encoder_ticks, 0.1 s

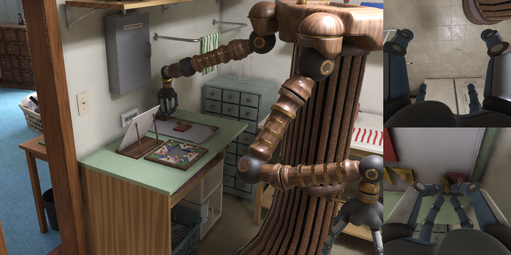R joints 37 66 90 49 -72 -74 -5, 435 -912 56, 0 0 -100, 12 -99 0, 30, tips 0 -25 179, 25 0 179, 0 25 179, -25 0 179. L joints 10 38 103 130 -41 -113 -45, 80 621 137, 0 0 -100, 0 -100 0, 195, tips 0 110 179, 110 0 179, 0 -110 179, -110 0 179. Torso joints 565. Base. Camera 823 1430 959, -21 -89 -39, -97 23 1
2465,2801,3077,2608,1231,1202,1989,30,0,-25,179,25,0,179,0,25,179,-25,0,179,2161,2478,3221,3522,1586,757,1536,195,0,110,179,110,0,179,0,-110,179,-110,0,179,565,0,0,2048

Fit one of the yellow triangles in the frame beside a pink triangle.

2461,2800,3077,2611,1232,1202,1988,30,0,-25,179,24,0,179,0,26,179,-25,0,179,2161,2478,3220,3521,1586,757,1536,195,0,110,179,110,0,179,0,-110,179,-110,0,179,565,0,0,2048
